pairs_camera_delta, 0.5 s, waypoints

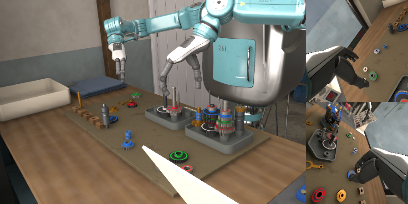R -120 -95 1054, 6 95 32, 9 31 -95, 16, tips 15 25 124, 15 69 125, 7 44 74. L 78 -40 721, 7 94 35, 94 -17 28, 79, tips 15 1 124, 24 -94 125, 6 -94 125. Base. Camera 1227, -6 -94 -34

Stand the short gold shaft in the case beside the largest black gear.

R: position x=-182 y=+0 z=+75 rotation rx=+2.6 ry=+20.1 rz=+7.4 grip=+1 thumb thumb_x=+0 thumb_y=+0 thumb_z=+0 index index_x=+0 index_y=+0 index_z=+0 middle middle_x=+0 middle_y=+0 middle_z=+0 | L: position x=+0 y=+0 z=+0 thumb thumb_x=+0 thumb_y=+0 thumb_z=+0 index index_x=+0 index_y=+0 index_z=+1 middle middle_x=+0 middle_y=+0 middle_z=+0 | base forward=+0 left=+0 turn_left=+0.0
